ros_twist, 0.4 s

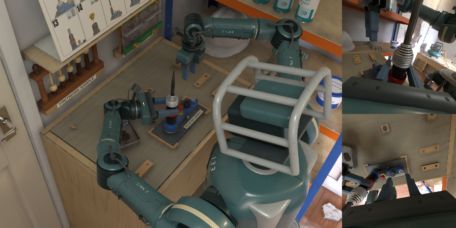R 454 -310 1074, -1 0 -100, 2 -100 0, 36. L 423 -181 1031, -62 -78 -9, -78 62 0, 42. Base. Camera -122 599 2101, 38 -53 -76, -79 -61 4

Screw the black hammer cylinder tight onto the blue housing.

right_twist: {linear: {x: 0.000, y: 0.000, z: 0.000}, angular: {x: 0.00, y: 0.00, z: 0.00}}
right_gripper: {position: 0.036}
left_twist: {linear: {x: 0.005, y: -0.006, z: 0.000}, angular: {x: -0.01, y: -0.01, z: 1.11}}
left_gripper: {position: 0.046}
cmd_vel: {linear: {x: 0.000, y: 0.000}, angular: {z: 0.000}}
